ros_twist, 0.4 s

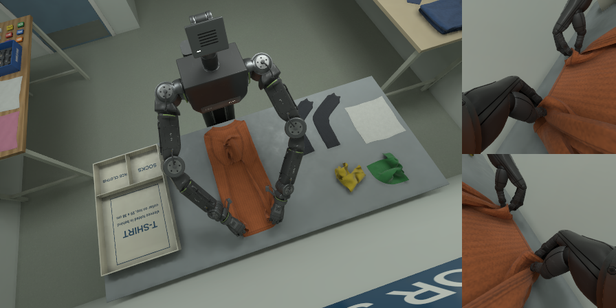R 676 -85 32, 25 18 -95, 78 55 31, 1, tips 12 30 104, 18 42 105, 3 45 105, -11 45 103, -26 46 93. L 678 77 32, 26 -18 -95, -78 54 -31, 1, tips 12 -33 104, 16 -46 106, 3 -47 106, -12 -45 103, -26 -46 93. Base. Camera 700 -72 1187, -35 5 -93, 30 95 -7

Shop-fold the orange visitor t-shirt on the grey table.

right_twist: {linear: {x: 0.000, y: 0.000, z: 0.000}, angular: {x: 0.00, y: 0.00, z: 0.00}}
right_gripper: {position: 0.048}
right_thumb: {thumb_x: -0.002, thumb_y: -0.061, thumb_z: 0.007}
right_index: {index_x: 0.000, index_y: 0.045, index_z: 0.000}
right_middle: {middle_x: -0.001, middle_y: 0.038, middle_z: 0.002}
right_ring: {ring_x: 0.002, ring_y: 0.033, ring_z: -0.002}
right_little: {little_x: 0.005, little_y: 0.026, little_z: -0.005}
left_twist: {linear: {x: 0.000, y: 0.000, z: 0.000}, angular: {x: 0.00, y: 0.00, z: 0.00}}
left_gripper: {position: 0.050}
left_thumb: {thumb_x: -0.002, thumb_y: 0.065, thumb_z: 0.007}
left_index: {index_x: 0.000, index_y: -0.047, index_z: 0.001}
left_middle: {middle_x: -0.001, middle_y: -0.030, middle_z: 0.000}
left_ring: {ring_x: 0.006, ring_y: -0.025, ring_z: -0.004}
left_little: {little_x: 0.007, little_y: -0.027, little_z: -0.004}
cmd_vel: {linear: {x: 0.000, y: 0.000}, angular: {z: 0.000}}
